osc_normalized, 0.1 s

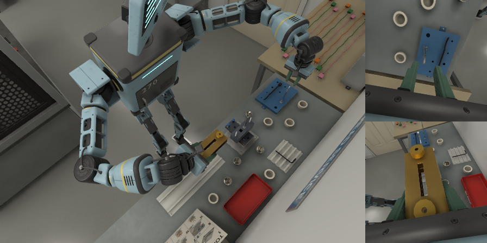R 525 -105 299, 0 79 -62, 100 -1 -1, 58. L 547 461 206, 1 -1 -100, -100 0 -1, 30. Base. Camera 726 -322 1086, -40 27 -88, 68 72 -9

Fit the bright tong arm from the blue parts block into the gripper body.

[0.000, 0.000, 0.000, 0.000, 0.000, 0.000, 0.13, 0.005, 0.004, -0.034, 0.000, 0.000, 0.000, 0.54, 0.000, 0.000, 0.000]
